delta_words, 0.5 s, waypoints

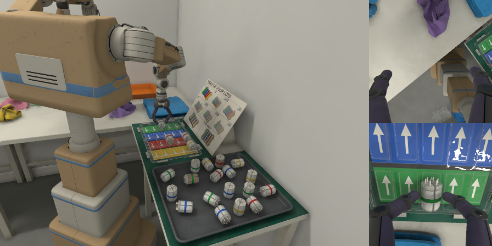R -106 592 1166, 1 100 -2, -94 0 -34, 37, tips 0 -27 145, 0 27 146. L -489 261 1284, 0 100 0, 94 0 -34, 126, tips 0 75 146, 0 -74 147. Base. Camera 634, 2 45 89, 100 -5 0

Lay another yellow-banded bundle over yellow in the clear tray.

R right 40 up 57 near 45 tipnear 5 ccw 4 tipright 2 open 13t500492501i500507501 L right 0 tipaway 0 B500500501
